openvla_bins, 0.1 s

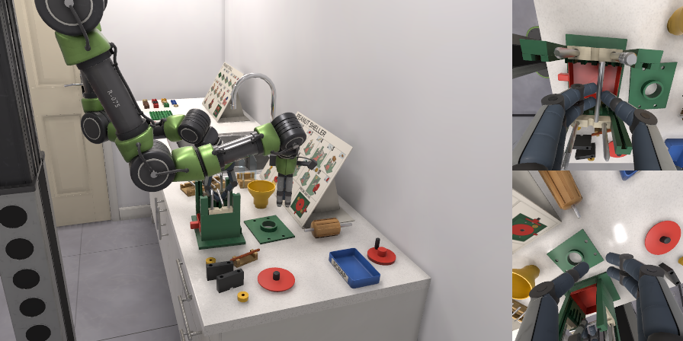R 79 80 1237, -3 92 39, -8 39 -92, 24, tips 0 -21 145, 12 20 147, -12 20 147. L -110 74 1303, -4 90 43, 97 -6 22, 4, tips 0 13 146, 12 -9 146, -12 -9 147. Base. Camera 709, 3 -92 -39

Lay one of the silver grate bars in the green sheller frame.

128 128 128 128 128 128 49 128 128 128 128 128 128 128 128 128 128 130 129 130 128 129 0 128 128 128 128 128 128 128 128 128 128 128 128
